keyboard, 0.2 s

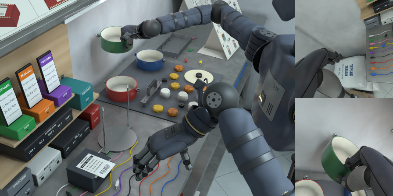R -88 700 1443, -23 92 31, -56 -39 73, 0, tips 15 36 124, 22 51 126, 4 51 124, -13 55 121, -27 67 109. L 49 598 598, 0 100 0, 100 0 9, 96, tips 15 12 123, 21 -106 124, 4 -106 125, -13 -107 122, -28 -104 102. Base. Camera 973, 1 56 83, 100 -2 0

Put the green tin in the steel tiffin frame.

R> a9 r24 s32 q8
